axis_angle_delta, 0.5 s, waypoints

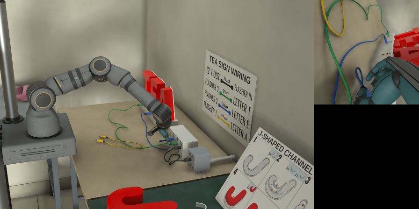R 573 -86 39, 38 -1 -92, 3 100 0, 11, tips 14 23 91, 14 56 92, 5 36 62. Base. Camera -7 -1552 839, 32 87 -37, 94 -33 2

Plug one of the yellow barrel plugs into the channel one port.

position: -6.7 2.3 4.4; rotation: 0.00 0.03 1.00 25.2; gripper: 1.0; thumb: 0.0 0.1 0.0; index: 0.0 -0.1 0.0; middle: 0.0 -0.1 0.0
base: 0.0 0.0 0.0
